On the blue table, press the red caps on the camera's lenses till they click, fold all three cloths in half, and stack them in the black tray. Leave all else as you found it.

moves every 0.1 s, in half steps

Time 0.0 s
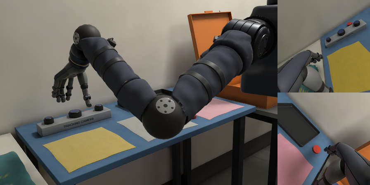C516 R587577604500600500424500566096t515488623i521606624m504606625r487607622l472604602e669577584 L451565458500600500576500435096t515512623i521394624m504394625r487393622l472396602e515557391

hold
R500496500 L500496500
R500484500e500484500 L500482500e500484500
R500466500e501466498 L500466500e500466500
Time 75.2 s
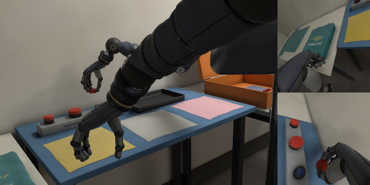C516 R447582559497600500401497512030t515525624i521570625m503571626r487564622l472566610e547557562 L479578395500600500598500480057t515490624i521417626m504417625r487417622l472415609e538496325

R544492478500524498500
R531496483500518500500e521512502
R520498490500512498500
R511498496500506498500
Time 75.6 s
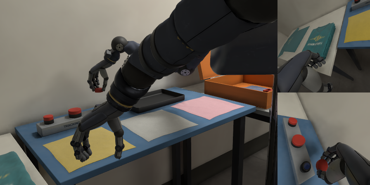C516 R453580556498600501403498524030t515525624i521570625m503571626r487564622l472566610e552561562 L479578395500600500598500480057t515490624i521417626m504417625r487417622l472415609e538495325

R503500497
hold
hold
R498508488
R495520478
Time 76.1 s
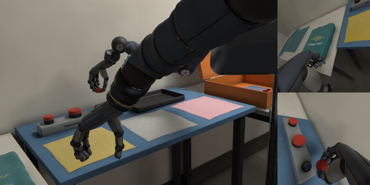C516 R453581555498600501403498524030t515525624i521570625m503571626r487564622l472566610e552561561 L479578395500600500598500480057t515490624i521417626m504417625r487417622l472415609e538495325

R494528473
R494532473
R498532480
R500530490t502535486m502486495
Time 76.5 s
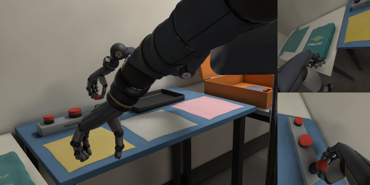C516 R452588549498600501403498524030t515525624i521570625m503571626r487564622l472566610e552564558 L479578395500600500598500480057t515490624i521417626m504417625r487417622l472415609e538495325

R499528496
R500522500
R500512500
hold
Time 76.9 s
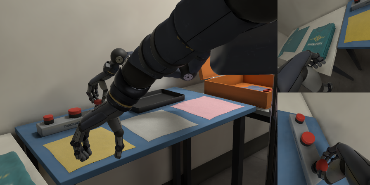C516 R452593549498600501403498524030t514525624i521570625m504571626r487564622l472566610e553565557 L479578395500600500598500480057t515490624i521417626m504417625r487417622l472415609e538495325

hold
hold
R502504500
R502508498
R500510498
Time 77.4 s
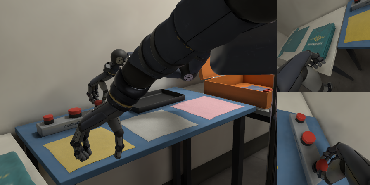C516 R452594548498600501403498524030t514525624i521570625m504571626r487564622l472566610e554565556 L479578395500600500598500480057t515490624i521417626m504417625r487417622l472415609e538495325

R500512500
R500512500t505535486
R500512500
R500512500
